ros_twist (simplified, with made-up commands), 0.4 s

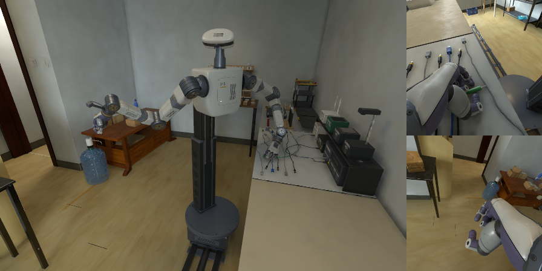R -191 -693 288, 5 -33 -94, -99 -13 0, 11, tips 17 28 106, 17 66 108, 7 43 74, -10 40 66, -21 39 59. L 233 288 -3, -36 -31 -88, -65 76 0, 9, tips 18 -30 106, 18 -64 108, 6 -44 75, -10 -40 66, -22 -39 60. Base. Camera 1029 -828 719, -75 54 -39, 59 81 -1

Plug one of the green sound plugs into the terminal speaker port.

right_twist: {linear: {x: 0.000, y: 0.000, z: 0.000}, angular: {x: 0.00, y: 0.00, z: 0.00}}
right_gripper: {position: 0.012}
right_thumb: {thumb_x: 0.000, thumb_y: 0.000, thumb_z: 0.000}
right_index: {index_x: 0.000, index_y: 0.000, index_z: 0.000}
right_middle: {middle_x: 0.000, middle_y: 0.000, middle_z: 0.000}
right_ring: {ring_x: 0.000, ring_y: 0.000, ring_z: 0.000}
right_little: {little_x: 0.000, little_y: 0.000, little_z: 0.000}
left_twist: {linear: {x: -0.002, y: 0.001, z: -0.002}, angular: {x: 0.00, y: 0.00, z: 0.00}}
left_gripper: {position: 0.002}
left_thumb: {thumb_x: -0.002, thumb_y: -0.013, thumb_z: -0.001}
left_index: {index_x: 0.003, index_y: 0.017, index_z: 0.000}
left_middle: {middle_x: 0.000, middle_y: 0.000, middle_z: 0.000}
left_ring: {ring_x: 0.000, ring_y: 0.000, ring_z: 0.000}
left_little: {little_x: 0.000, little_y: 0.000, little_z: 0.000}
cmd_vel: {linear: {x: 0.000, y: 0.000}, angular: {z: 0.000}}
